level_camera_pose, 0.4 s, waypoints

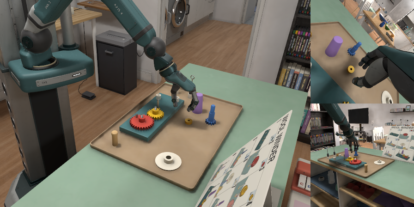R 124 555 914, 0 100 1, 94 0 -35, 38, tips 15 20 125, 21 73 126, 4 74 125. Camera 640, 2 52 86, 100 -4 0
R531639478500600501594500465038t500500500i500500500m500500500

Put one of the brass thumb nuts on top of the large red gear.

R539647478500600500595500467038i500499500
